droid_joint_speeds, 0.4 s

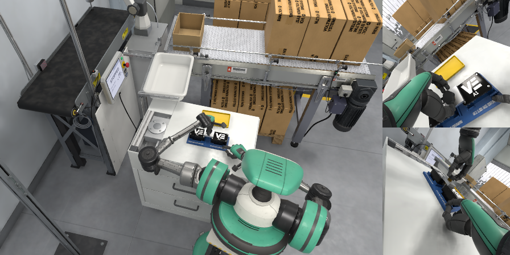R joints 67 8 -86 101 23 -49 44, 399 244 -1, 18 29 -94, 49 80 34, 0, tips 32 78 95, 29 110 122, 5 40 64, -10 37 58, -22 37 54. L joints 123 103 -111 128 63 -67 43, 436 406 95, 0 0 -100, -97 -23 0, 37, tips 17 -21 124, 23 -74 125, 5 -72 125, -10 -41 58, -22 -39 53. Torso joints 221. Base. Camera -559 -17 1433, 56 30 -77, 49 -87 1

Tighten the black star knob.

[0.00, 0.00, 0.00, 0.00, 0.00, 0.00, 0.00, 1.00, 0.000, 0.000, 0.000, 0.000, 0.000, 0.000, 0.000, 0.000, 0.000, 0.000, 0.000, 0.000, 0.000, 0.000, 0.000, 0.00, 0.00, 0.00, 0.00, 0.00, 0.00, 0.00, 0.53, -0.003, 0.000, 0.000, 0.003, 0.004, 0.000, 0.003, 0.000, 0.000, 0.000, 0.000, 0.011, -0.002, 0.000, 0.010, 0.000, 0.000, 0.000, 0.000]
